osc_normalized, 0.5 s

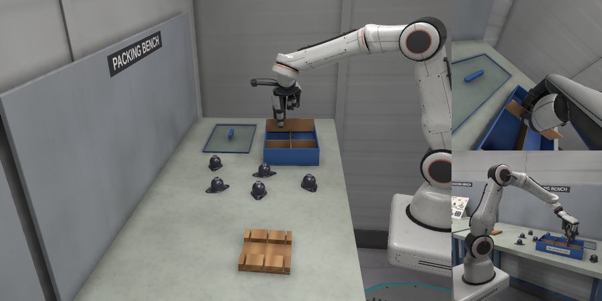R 614 -251 91, 1 -7 -100, 30 -95 6, 0, tips 21 57 176, 34 76 178, 9 75 178, -14 61 79, -31 60 72. Base. Camera 218 1177 655, 37 -83 -42, -92 -38 -6

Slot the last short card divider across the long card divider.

[-0.006, -0.002, -0.201, 0.002, -0.010, 0.001, 1.00, 0.000, 0.000, 0.000, 0.000, 0.000, 0.000, 0.000, 0.000, 0.000, 0.000, 0.000, 0.000, 0.000, 0.000, 0.000, 0.000, 0.000, 0.000]
